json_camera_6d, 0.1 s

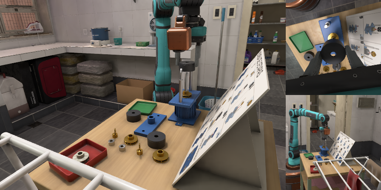R 159 -117 697, 4 93 36, 88 14 -46, 57. Camera 1170, -5 -93 -36
{"arm": {"position": [0.159, -0.117, 0.697], "rotation": [0.479, -0.338, 0.810, 0.876, 0.138, -0.461], "gripper": 0.057}}

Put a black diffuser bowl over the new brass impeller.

{"arm": {"position": [0.160, -0.105, 0.702], "rotation": [0.479, -0.339, 0.810, 0.876, 0.138, -0.461], "gripper": 0.047}}
